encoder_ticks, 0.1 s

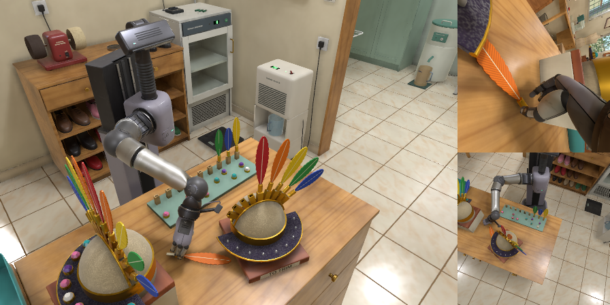R joints 135 52 24 74 85 80 -105, 493 -492 31, -29 -6 -96, 32 -95 -4, 13, tips 12 21 105, 13 58 105, 5 37 62, -8 34 55. Torso joints 530. Base. Camera 892 -985 839, -35 73 -58, 90 43 -1
3588,2642,2320,2885,3017,2963,856,13,12,21,105,13,58,105,5,37,62,-8,34,55,530,0,0,2048

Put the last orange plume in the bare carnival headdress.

3575,2653,2320,2884,3024,2955,858,14,12,21,104,12,58,105,5,37,62,-8,34,55,530,0,0,2048
